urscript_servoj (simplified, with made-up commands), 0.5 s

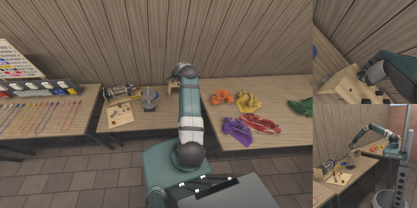R joints 19 62 69 9 -13, 756 -228 187, 2 -15 -99, 99 -15 4, 2, tips 15 34 124, 16 57 125, 7 44 69. Torso joints 704. Camera 10 154 926, 56 -15 -82, -26 -96 0
servoj([0.3261, 1.0828, 1.2001, 0.1608, -0.2232])
rq_move(250)
set_thumb([0.015, 0.034, 0.124])
set_index([0.016, 0.057, 0.125])
set_middle([0.007, 0.044, 0.069])
set_torso([0.704])

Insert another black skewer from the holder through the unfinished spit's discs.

servoj([0.3264, 1.0338, 1.2201, 0.1895, -0.2233])
rq_move(255)
set_thumb([0.015, 0.039, 0.123])
set_index([0.016, 0.053, 0.124])
set_middle([0.007, 0.045, 0.065])
